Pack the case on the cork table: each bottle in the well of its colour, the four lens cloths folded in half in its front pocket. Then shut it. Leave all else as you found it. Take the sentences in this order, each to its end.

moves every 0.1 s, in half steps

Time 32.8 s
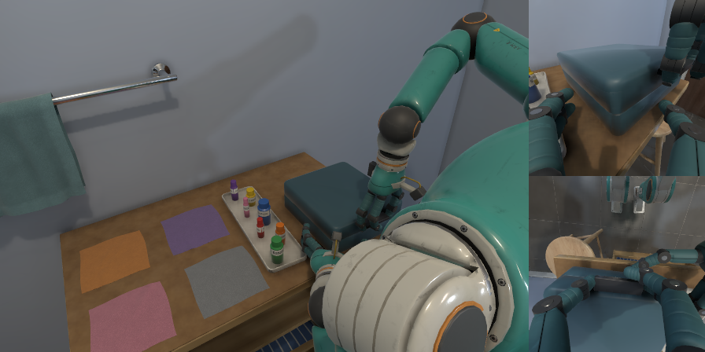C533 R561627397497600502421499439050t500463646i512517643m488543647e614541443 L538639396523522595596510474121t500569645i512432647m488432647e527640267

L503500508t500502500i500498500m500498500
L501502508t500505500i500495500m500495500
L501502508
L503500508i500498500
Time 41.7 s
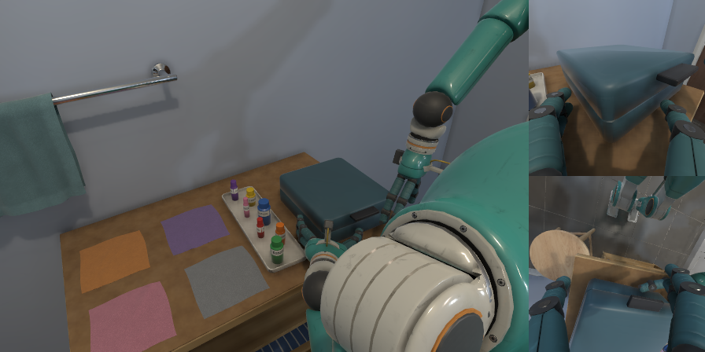C533 R576625405485598488436481425126t500425645i512574646m488574647e638520434 L536639404522522595597506476123t500570647i512430648m488429648e527643276

R512506511499492508500 L501498496499498494500t500491502i500507502m500507502
R505506509499492508500 L502498498499498496500t500503499i500497499m500498499
R501506508499492510500e528520500 L502496498499498496500t500493501i500505501m500505501
R499506508501490510500e531524502 L504496497499498494500t500503498i500499498m500499498
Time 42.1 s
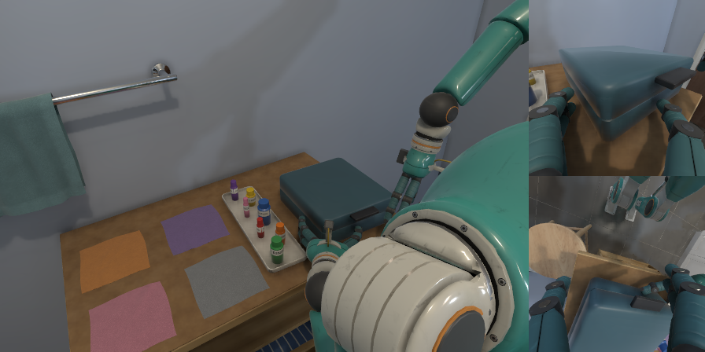C533 R578627407479597486443476421126t500425645i512574646m488574647e645522433 L536638404521522595597502478117t500566648i512432649m488433648e529642275

R499504508501490510500e533526502 L502498498499496494500t500496500i500503500m500503500
R499504508501492510500e530522500 L502498498499496494500t500487502i500509502m500510502
R497504508502492512500e528520498 L502496498499498494500t500500499i500499499m500499499
R497506508501490510500e528520500 L502498498499498496500t500497500i500502500m500502500
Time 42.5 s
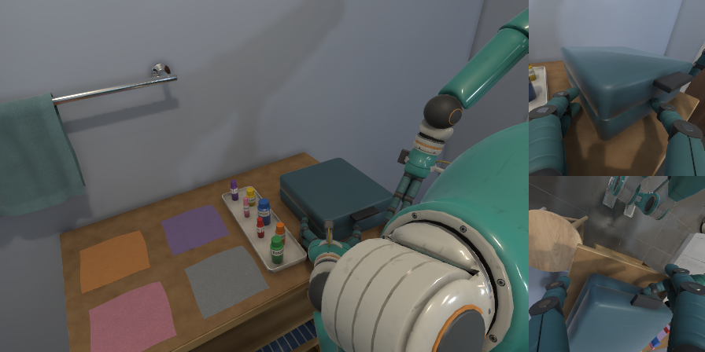C533 R577628409472595486450473417126t500425645i512574646m488574647e651527433 L536638403520521596598497480102t500558648i512438649m488439649e533642275

R499504510501490510500e524520497 L502498498499498496500t500495500i500504500m500504500
R499506510501492510500e524518497 L502500498499498494500t500491501i500507501m500507501
R499506508502492512500e528518496 L500498500499496494500t500506498i500498498m500498498
R497504508502490512500e528518496 L500496500499496494500t500504498i500496498m500496498
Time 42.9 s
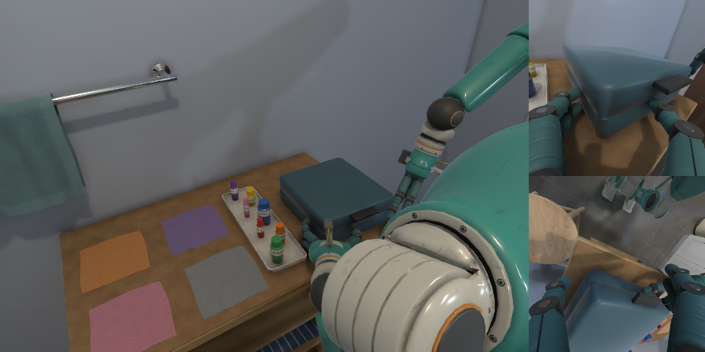C533 R577629411466593485459471414126t500425645i512574646m488574647e657532433 L537637403519521596598493482097t500556648i512441649m488442649e535642274

R499504508501490510500e522516495 L500496502499498494500t500509497i500494498m500494498
R499506508499492510500e520516495 L500500500499498496500t500504498i500499499m500499499
R497506508499492510500e518516496 L500498500499498496500t500503499
R497504508502490512500e518510496 L502496502499498494500
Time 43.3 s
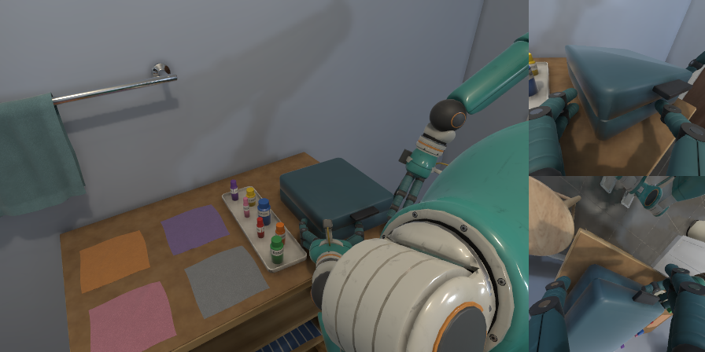C533 R576630413460590482467468411126t500425645i512574646m488574647e661535432 L537637403518521596598490484108t500563645i512438647m488438647e537642275

R499506508502490512500e513514494 L500498502499496494500
R497506508499492510500e514510498 L500496500499496494500
R495510507499492508500e506516501 L500500498499498494500
R491508507501492510500e498512502 L500496502499498496500
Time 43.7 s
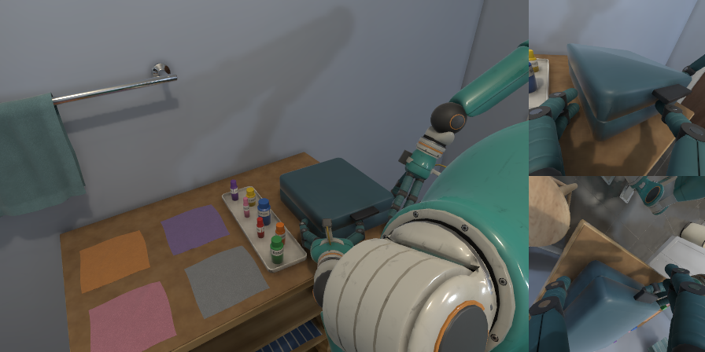C533 R576631414454586480476466409126t500425645i512574646m488574647e664538431 L537636403517521596598485486109t500563645i512438647m488438647e540641275

R491512505501492508500e497516505 L500500500499498496500
R491508505501494506500 L500494500499498496500
R492508501499496504500
R494504501
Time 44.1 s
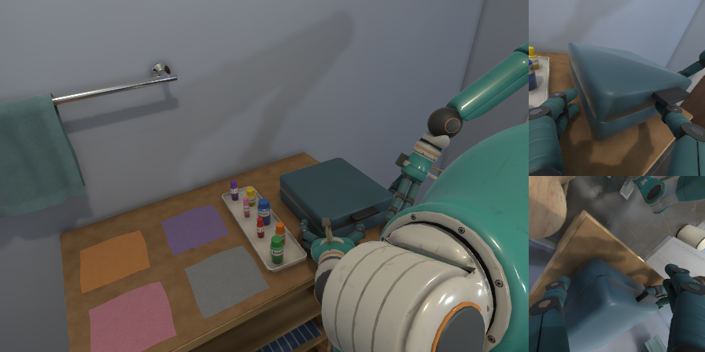C533 R574633415451584477483465408126t500425645i512574646m488574647e663540432 L537636403516521596598482487109t500563645i512438647m488438647e542642276

R498502500500498502500
hold
R500500500500500500500
hold
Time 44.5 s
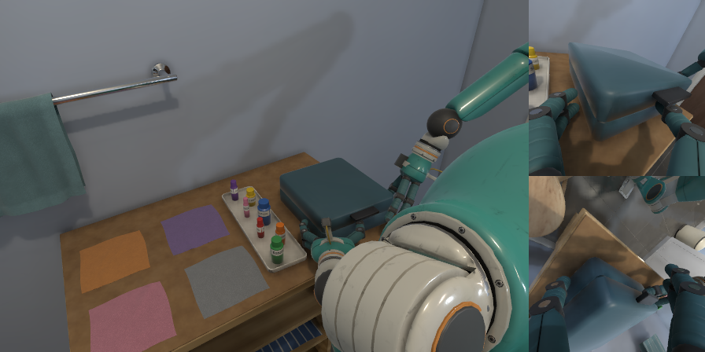C533 R573633415451584477484465408126t500425645i512574646m488574647e662540432 L537636403516521596598483487109t500564645i512438647m488438647e542642276

R498500500 L500500502502500498500
R496500499 L500502502501500494500
R494500497 L502502502501500494500
R491500495 L502500502501500494500
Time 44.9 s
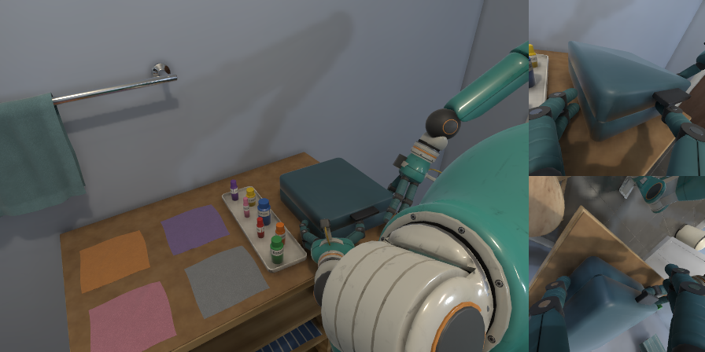C533 R572633414451584477483465408126t500425645i512574646m488574647e661540433 L537636403517520597597479487109t500564645i512438647m488438647e542642275

R493500495 L502500502
R494500497 L505500503
Rt500501501 L505500503500498498500
R496500499 L504500501t500499501
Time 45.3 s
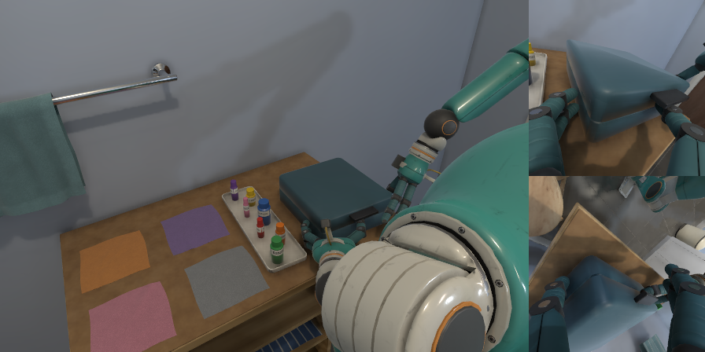C533 R571633414451584477483465408126t500423645i512574646m488574647e660540434 L538636404517519597597478488109t500563645i512438647m488438647e543642276

R495500497t500502501 L504498501
R495500497 L503498504
R494500497t500503501 L503500504
Rt500504502 L505500503
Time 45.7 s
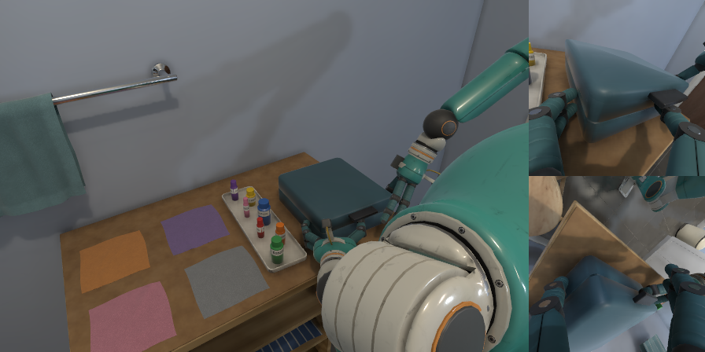C533 R571633414451584478483465408126t500422644i512574646m488574647e659540434 L538636404516519597597478488109t500562646i512437647m488436646e543642276

R495500497t500505502 Lt500500499m500503501
R495500497t500506502 L506500503m500504501
R494500497 L506500503t500501499i500502500m500505501
R493500495t500507503 L506500503m500506501
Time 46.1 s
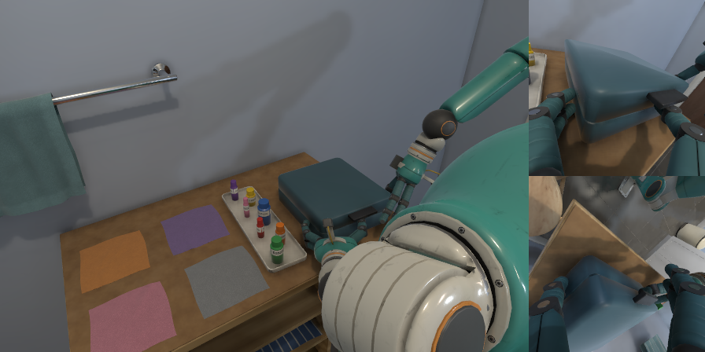C533 R570633414451584478482465408126t500422644i512574646m488574647e659540434 L539636404516520597597478489110t500562645i512436646m488434646e544641276

L506500503i500504501m500507502
Rt500508504 Lt500502500m500508502
Rt500509504 Li500505501m500509502
Li500506501m500510502
Rt500510504 Lt500500501i500505501m500507502
R493502495 L508500503t500495501i500506502m500508502
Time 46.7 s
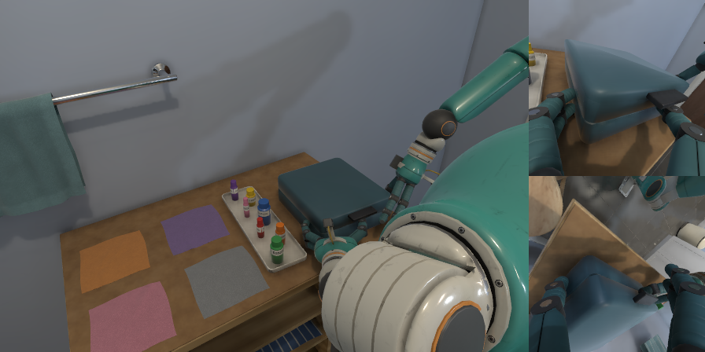C533 R570633414451584478482466408126t500422645i512574646m488574647e659540434 L539636404515520597597478489112t500564646i512436646m488434646e545641276

R493502493t500511504 L511500505t500494501i500507502
R491500491 Li500507502
R491502491 L511500507
R490502489t500512504 L513500506
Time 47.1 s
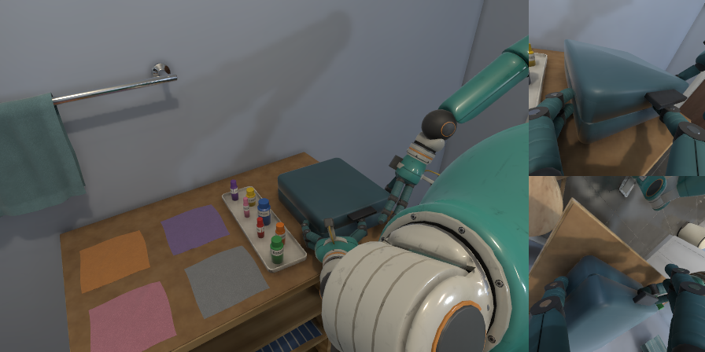C533 R570634414451585479481466408126t500422644i512574646m488574647e658540435 L539636404515520597597478489110t500559646i512434646m488432645e546641276

R490502489 L515500506
R490502489t500514505 L515502506
R488502487t500515505 L515502508m500511503
R488502486t500516506 L515502508
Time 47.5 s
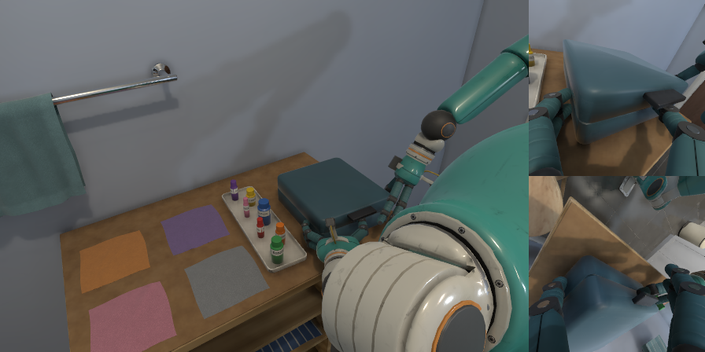C533 R569634413451585479480466408126t500421643i512574646m488574647e657540435 L540636405514519597597479490111t500558646i512431645m488430644e547641277

R488502486t500518506 L517502508
R486502486t500519507 L517502508
R486502484t500520507 L517502508
Rt500521507 L517502508499506496500
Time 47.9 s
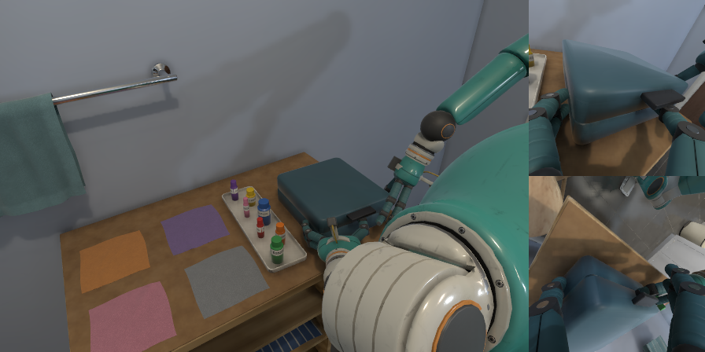C533 R569634413451585480479467408126t500420643i512574646m488574647e656540436 L540636405514519597597479490113t500558646i512428644m488427644e547641277

Rt500522507
Rt500523508
Rt500523508
Rt500524508
Rt500524508 L517504508
R486502484t500525508 L519504509
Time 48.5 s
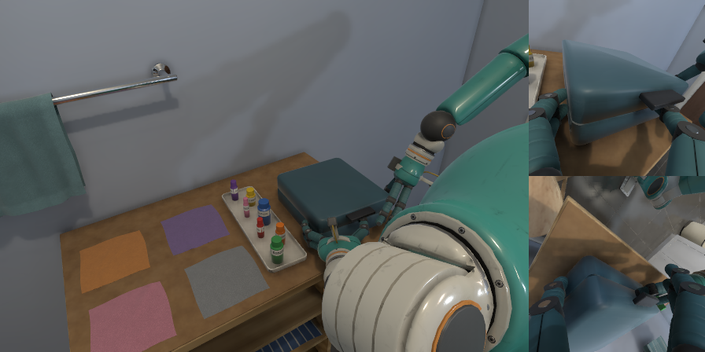C533 R569634413452585481479467408126t500422644i512574646m488574647e656540436 L540636405514519597597480490115t500558646i512427644m488425643e547641277

R484502484
R481504482t500525508 L519504509501506494500
Rt500526508 L519504509501506492500
R481504482t500527508 L521504509501506490500
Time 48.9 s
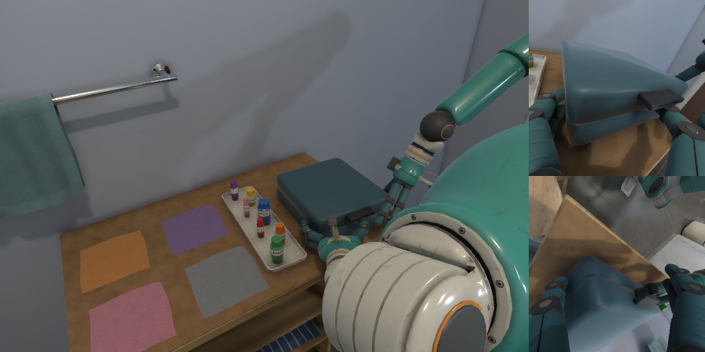C533 R568634413452586481478468408126t500422644i512574646m488574647e656540436 L540636405514518597597479490117t500558646i512425643m488423642e547641277

L521502509500508488500
Rt500528508 L519502507500508488500
L519502507500506488500
Rt500529507 L519500507502506486500
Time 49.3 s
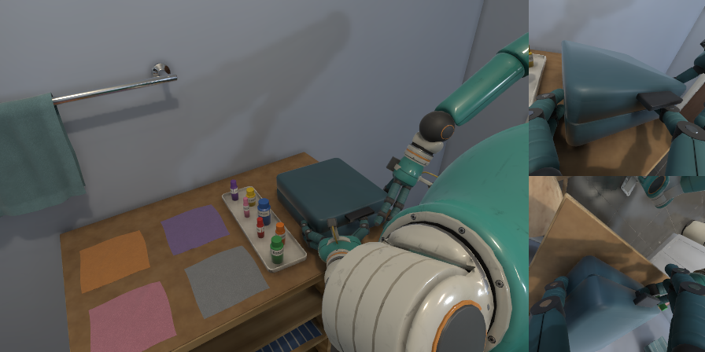C533 R568634413452586482478468408126t500423645i512574646m488574647e655540436 L540636405514517598597478490118t500558646i512424643m488421641e547641276

L519500507502508484500
Rt500529507 L517498508501508482500
L517498508501508482500
Rt500528507 L517496510501506480500
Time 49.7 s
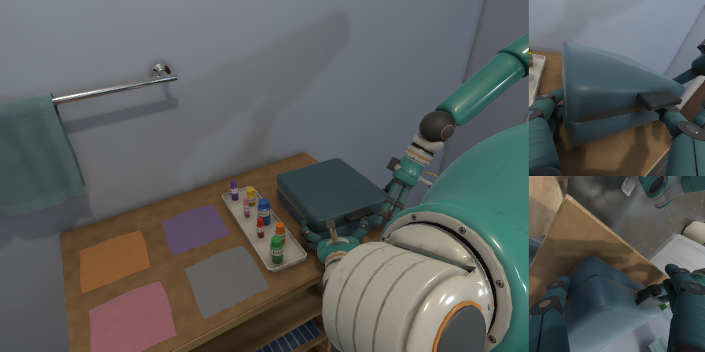C533 R568634413452586482478468408126t500425645i512574646m488574647e655540436 L540635405515515598596476489119t500558646i512424643m488421641e545641276

L517496510501506478500
Rt500527507 L517496510501506478500
L517500508501508480500
L519500507501508482500
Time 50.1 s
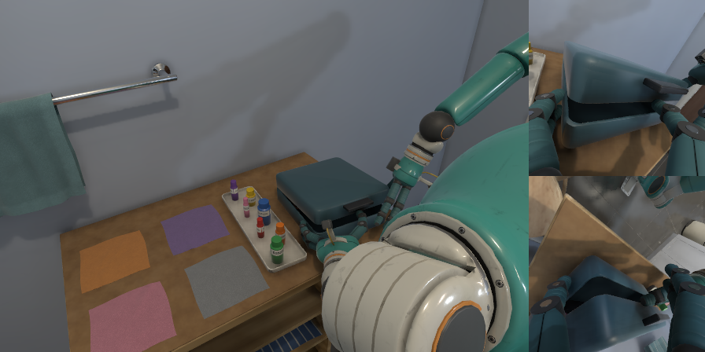C533 R568634413452586482478468408126t500426646i512574646m488574647e655540436 L539634405515512598594469489121t500559646i512423642m488419640e545641276

L519502507502508484500m500522507
Rt500525506 L519502507
L519502505500508486500
L519502505502508486500
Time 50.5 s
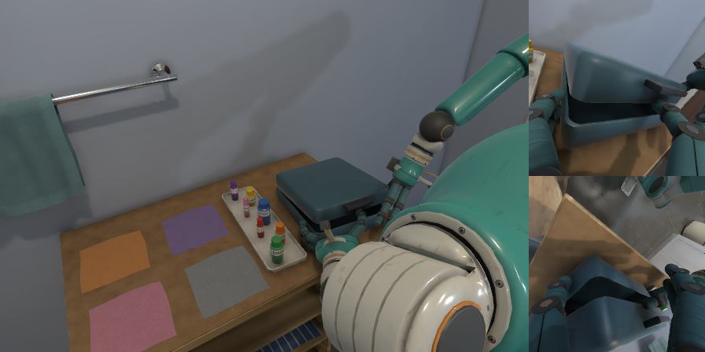C533 R568634413452586481478468408126t500427646i512574646m488574647e655540436 L539633405515510598593465489121t500559646i512424643m488418640e544641275

Rt500524506
L519504507500508488500
Rt500523506
hold
hold
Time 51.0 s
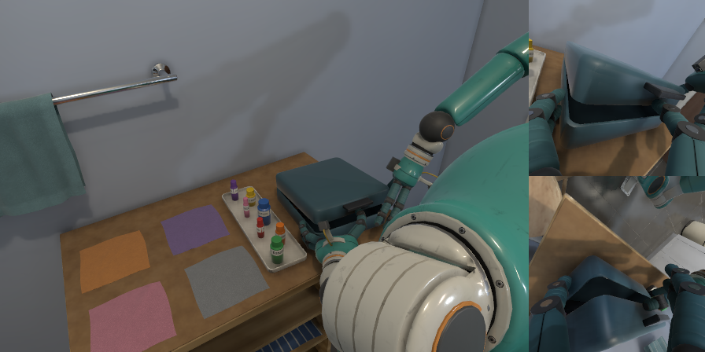C533 R568634413452586481478468408126t500426646i512574646m488574647e655540436 L539633405516509598593464489121t500559646i512424643m488418640e544641275

R488502486 L517504506
R492502487t500522506 L513504504
R496502488 L508504503
R499502490 L506502501
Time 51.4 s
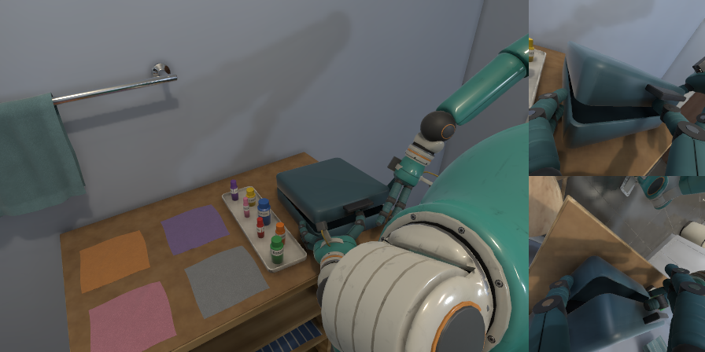C533 R569634413451585480480467408126t500429647i512574646m488574647e656540436 L538633404517510598592463488118t500560646i512427644m488421641e542642275

R499502492t500519505 L504502501
R501500492t500516504 L504502501
R503500494t500514503 L502500500
R503500494t500511503 L500500500
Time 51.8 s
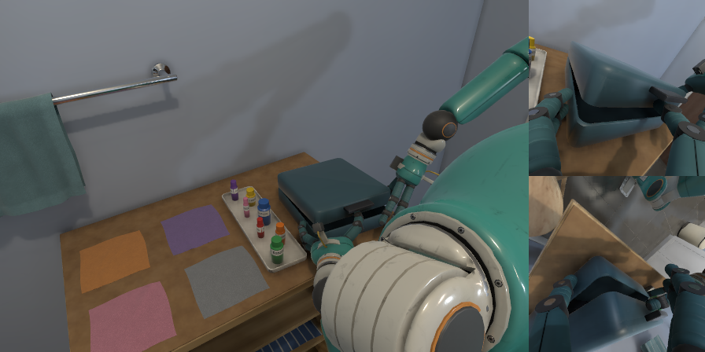C533 R570634413451585479481466408123t500434649i512574646m488574647e658540435 L537633404518510598591462487115t500561646i512432646m488426643e540642274

R505500495t500509502 L498500500
R506498497t500506502 L496498499
R508498499t500503501 L494498499
R508500501t500501500 L494498499
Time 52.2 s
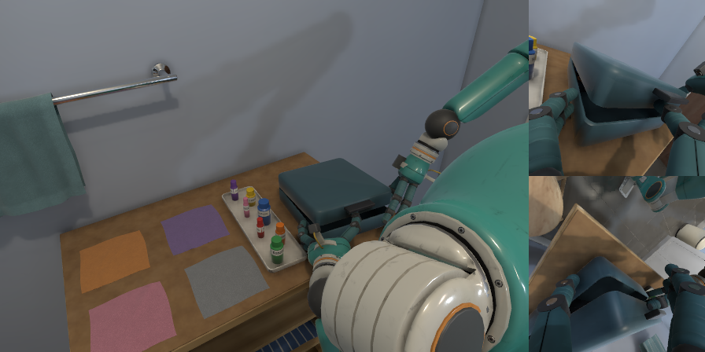C533 R572633414450584478483465408121t500436650i512574646m488574647e661540433 L535633403519509598591460486109t500561646i512439647m488433645e537642274

R510498503t500498499 L496498499
R511496505t500495498
R511494505t500491497
R509494505t500491497
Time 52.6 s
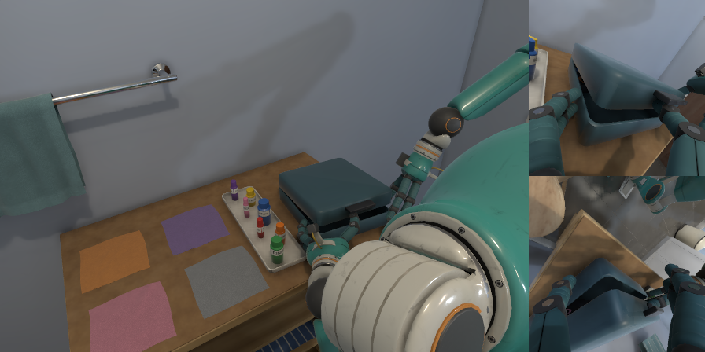C533 R574632414450584477483465408126t500430647i512574646m488574647e664540432 L535633403519509598591460486104t500560646i512442648m488436646e536642273

Lt500499500i500500499m500505501
R502500502 Li500499499m500504501
Rt500498499 Lt500500499
hold
Lm500502500
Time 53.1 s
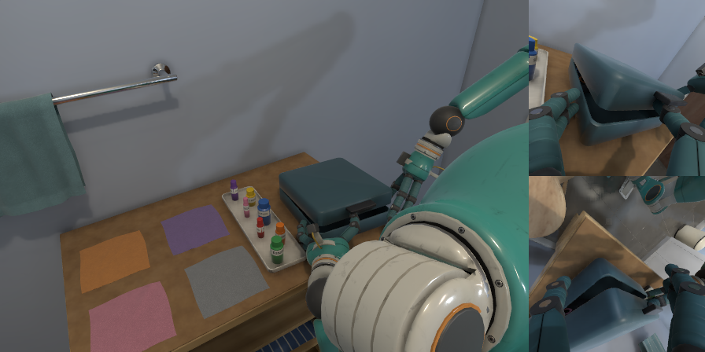C533 R574632415451584477483465408126t500425645i512574646m488574647e665540431 L535633403519509598591460486104t500560645i512441647m488438647e536642273

R504496501 L496500501t500500501m500501500
R510492503 L490500503m500499500
R515488506 L490498503t500502501i500498500m500497500
R517484510 L492494503t500499500i500500501m500499500
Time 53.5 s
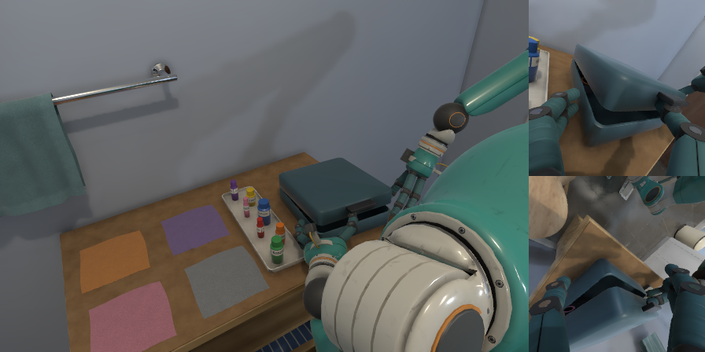C533 R577630416451584477483465408126t500425645i512574646m488574647e668540429 L534633403520509598591460485109t500564646i512440647m488436647e535642274

R520482511 L492490503t500499500i500499500m500498500
R522480511 L493486505t500504500i500493500m500494500
R521480509 L495482505500500500500t500507500i500491499
R519480509500502498500 L495478505498500502500t500507500i500492499
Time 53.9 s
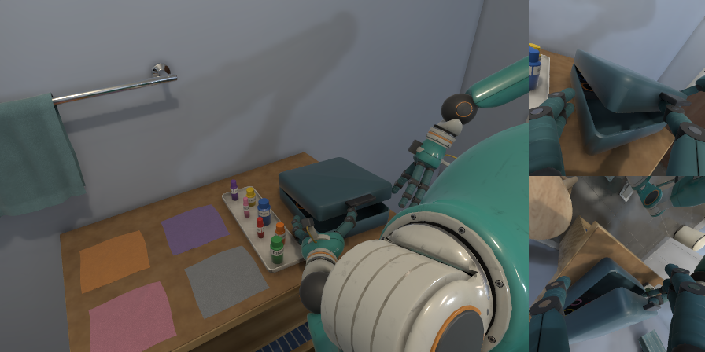C533 R582625418451584477483465408126t500425645i512574646m488574647e675540424 L532629404520509598591460485121t500569645i512433647m488430646e535643276

R518478512501502496500 L495472507496500503500t500506500
R517476510501502494500 L495466509496500503500i500498500
R515476508501504494500 L495462511497500505500t500502499
R512474511501506494500 L495460511495500505500
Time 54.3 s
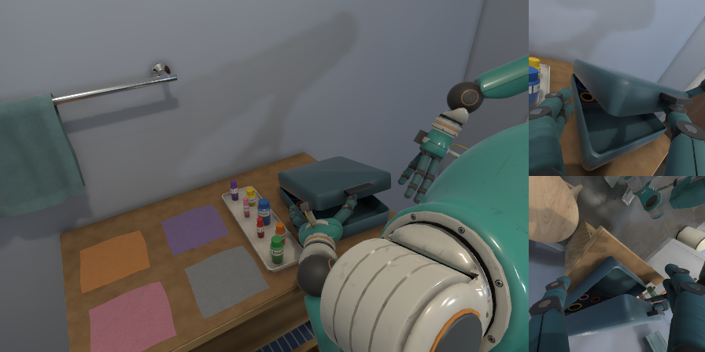C533 R585620420454586479479467408126t500425645i512574646m488574647e679540419 L531622406520512597592463486126t500573645i512430647m488430647e537644282

R510472511503506492500 L494458513495500505500t500500499e508500543
R507472509503506490500 L492458515495502505500e503498548
R507472507503506490500 L490458517497502505500e495500553
R507472509503506490500 L490460517497500505500e490502556
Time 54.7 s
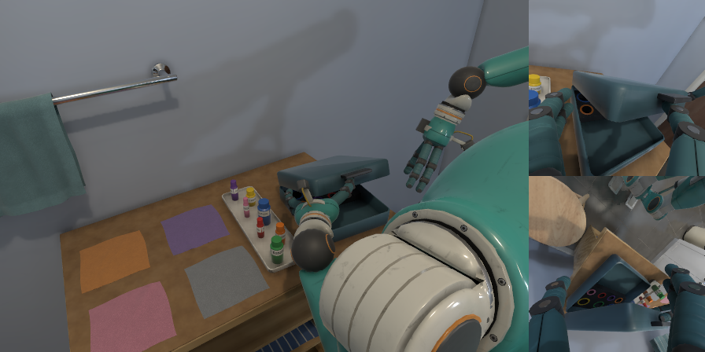C533 R588614422459590483472471409126t500425645i512574646m488574647e681538417 L529613410520517597593466486126t500573645i512430647m488430647e538644292

R507470509502506488500 L491458519495500505500t500499500e486502558
R507470509503506490500 L491458521495502505500e482498563
R507472509503508490500 L489460524497502505500t500499501
R507472509503508490500 L489462524497500505500
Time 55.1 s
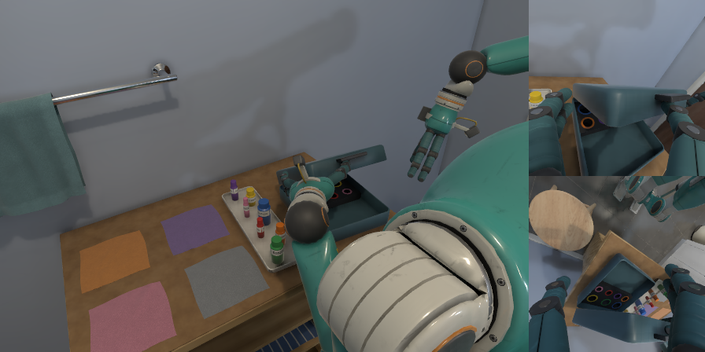C533 R590607424466593487465475410126t500425645i512574646m488574647e681537417 L527604415520520596594470486125t500572645i512430647m488430647e534643306

R505470509503506490500 L489462524495500505500
R507470509502506488500 L489464526495502505500
R507470509502506488500 L488466528495500507500
R505472507503506490500 L486468530495500507500
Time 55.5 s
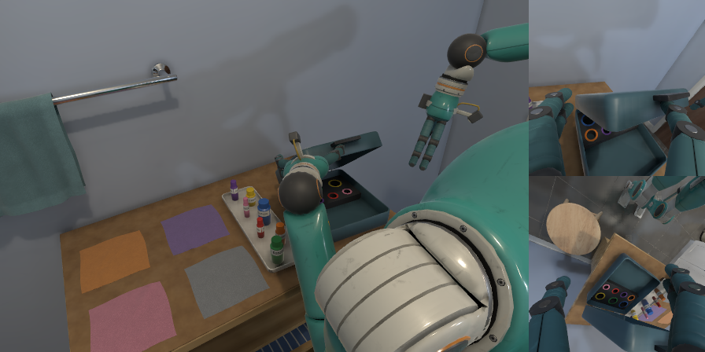C533 R591600426474596490459480411126t500425645i512574646m488574647e680536418 L525596420519525595596474487125t500571646i512430647m488430647e528641319

R507472507503508490500 L486468530497502505500
R507470509503508490500 L486468530497502505500e479476555
R507470509505506489500 L488470532495500505500t500499500
R507472509504506487500 L486472532495500505500
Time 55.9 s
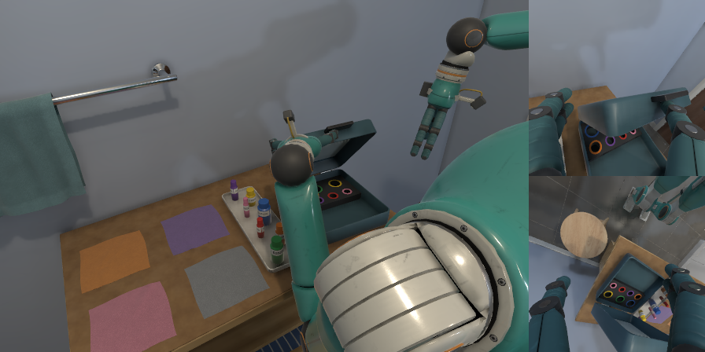C533 R593594428481598494452486413126t500425645i512574646m488574647e678534419 L522589427519529594596477487124t500571646i512430647m488430647e523636332

R507472509502506488500 L484474532497500506500
R505472509503508490500 L485474534497500506500
R505470509503508490500 L487476534495500505500
R507470509503506490500 L486480532495500505500
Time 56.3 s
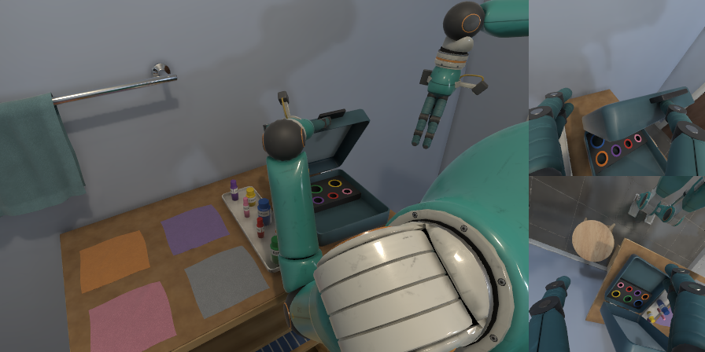C533 R595588430489599497447492416126t500425645i512574646m488574647e675532420 L519584435518533592597481487124t500571646i512430647m488430647e517629342

R508472511503506490500 L486484530497502505500e486476532
R507472509503506490500 L488484530497502505500t500501500
R507474507503506490500 L491486525
R505478507503506490500 L491490521498500502500e474482514
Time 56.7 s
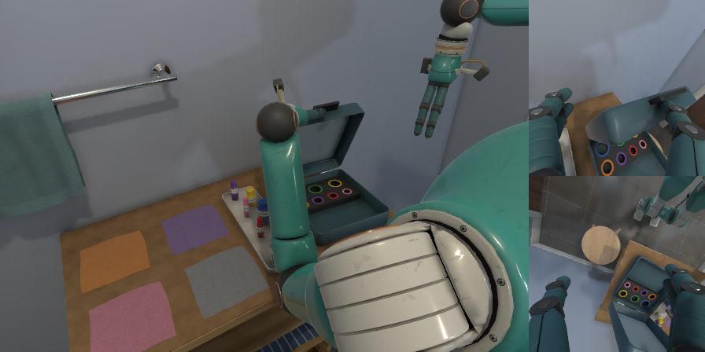C533 R597582432497600499442498418126t500425645i512574646m488574647e673530422 L516580441519536592598483487125t500572646i512430647m488430647e513624348

R505482505 L492492517498500502500e467484509
R503488504501502496500 L494494513498500502500e473488506
R502494502e496490499 L497498506e486494504
L498500502e496498501
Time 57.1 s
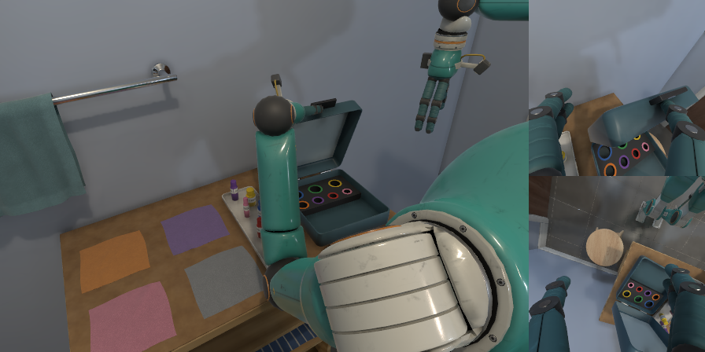C533 R597579433500600500441500419126t500425645i512574646m488574647e671528422 L515580443518537591598484487125t500572645i512430647m488430647e508621350

hold
Lt500499500
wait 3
L498502502
hold
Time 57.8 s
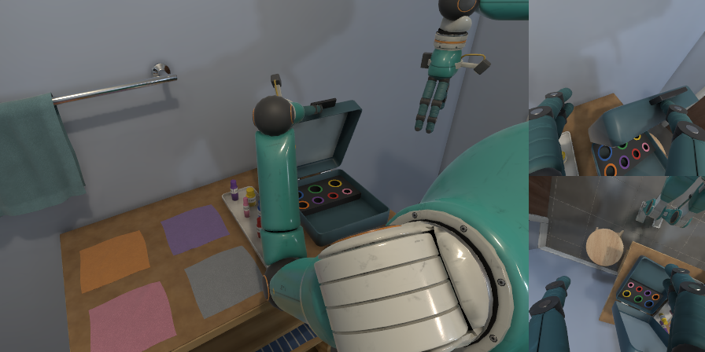C533 R597579433500600500441500419126t500425645i512574646m488574647e671528422 L515580443518537591598485487125t500571645i512430647m488430647e508621350

L498504502
L499504504
L499504504
L499502504
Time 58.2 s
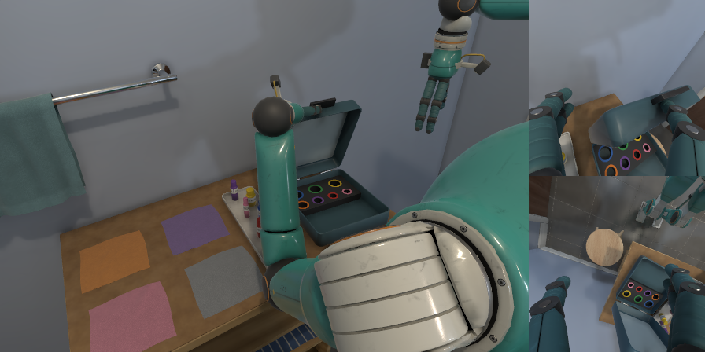C533 R597579433500600500441500419126t500425645i512574646m488574647e671528422 L514580444518537591598485487125t500572645i512430647m488430647e508621349

L497502505498498500500
L497504505
hold
L500500500500500500500t500498501
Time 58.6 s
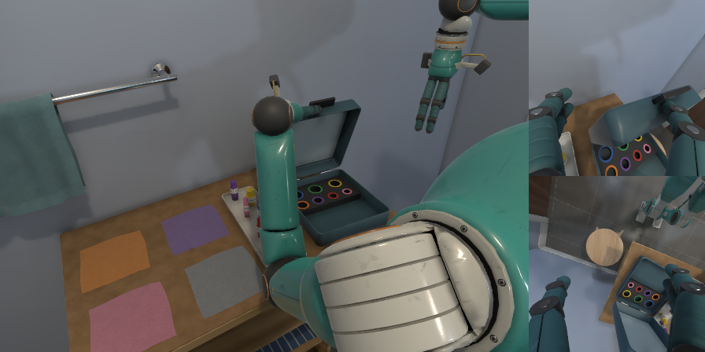C533 R597579433500600500441500419126t500425645i512574646m488574647e671528422 L514581445518537591598484488126t500572645i512430647m488430647e507621350

hold
L500500500500500502500t500497501
hold
L500502500
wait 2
L497500505498500502500
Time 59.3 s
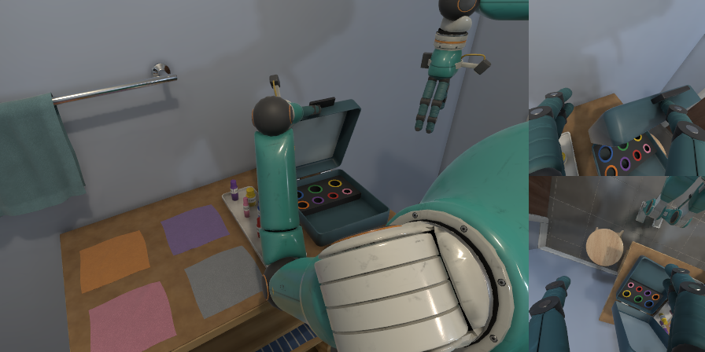C533 R597579433500600500441500419126t500425645i512574646m488574647e671528422 L514580444518537591598484487125t500571645i512430647m488430647e507621350

L495498509499498504500
L492496515499498504500
L491496519497498505500t500497501e479482511
L491496521497496505500e473478510
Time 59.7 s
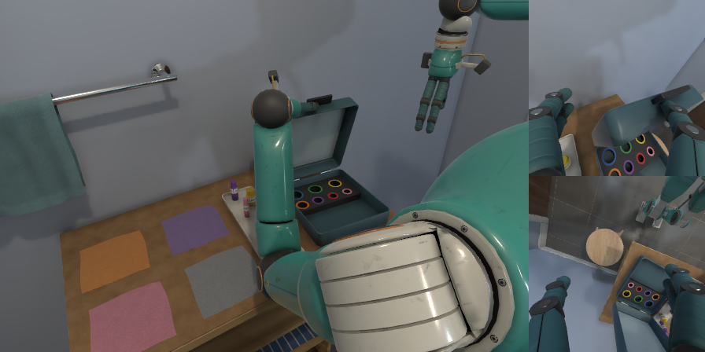C533 R597579433500600500441500419126t500425645i512574646m488574647e671528422 L513579448515539591598487489125t500572645i512430647m488430647e505618352

L489496524497496505500e473478512
L487496526497496505500e469474512
L488496528495496505500e463470511
L488496530495496505500e461466509
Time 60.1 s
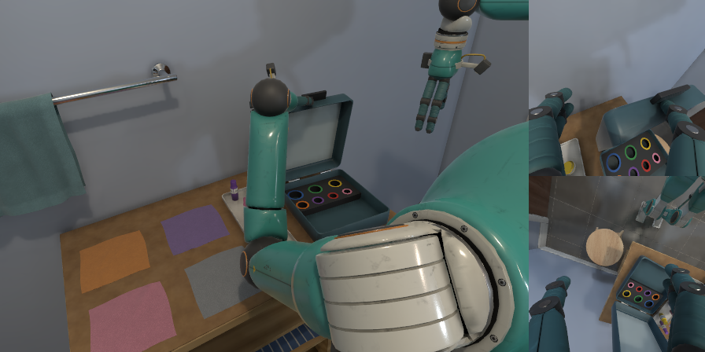C533 R597579433500600500441500419126t500425645i512574646m488574647e671528422 L510578453512542590599489492125t500571645i512430647m488430647e498613354

L486498530497496505500t500497501e461466509
L486500530497496505500t500497501e473470510
L488500528495496505500e479470511
L489502526495498505500e479470511
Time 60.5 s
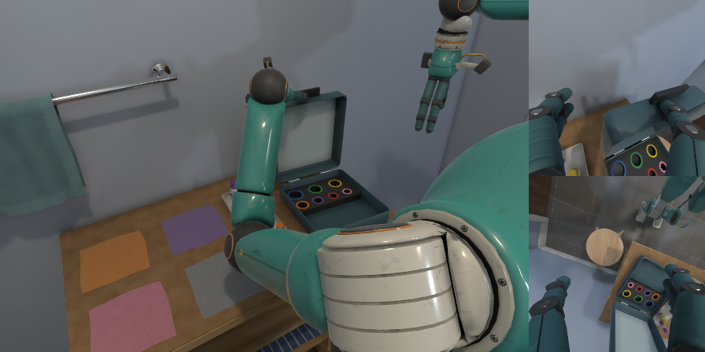C533 R597579433500600500441500419126t500425645i512574646m488574647e671528422 L507577460508545589600491496124t500571646i512430647m488430647e492606357

L487504526497498505500e481474509
L489504524497498505500
L489504522497496505500
L491504519497498505500
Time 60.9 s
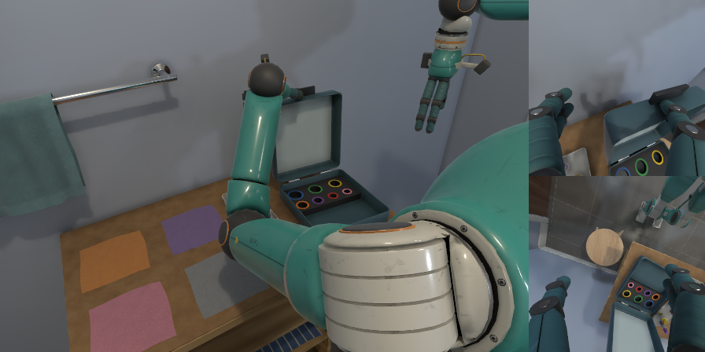C533 R597579433500600500441500419126t500425645i512574646m488574647e671528422 L505577465505547588600493498124t500571646i512430647m488430647e490601359

L492504517497498505500e491482505
L494504513e484482502
L495506509e486486500
L499504506498500502500e492490499
